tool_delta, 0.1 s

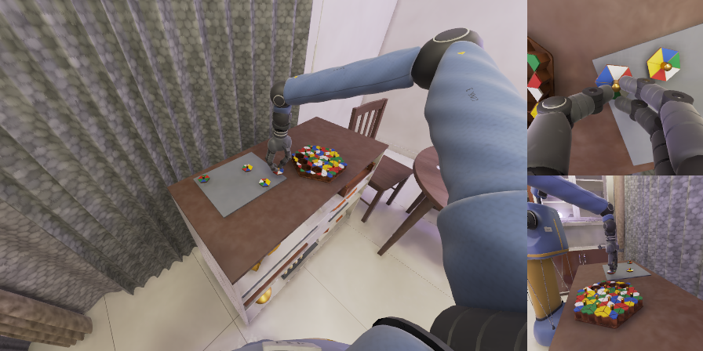R 71 586 711, -1 100 1, -95 -1 -32, 3, tips 0 -13 175, 15 14 177, -15 10 176. Base. Head -10 42. Camera 661, 0 67 74, 100 0 0

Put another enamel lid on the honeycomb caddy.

R512453473499501472497t500503499i500496498m500500500 B500500500
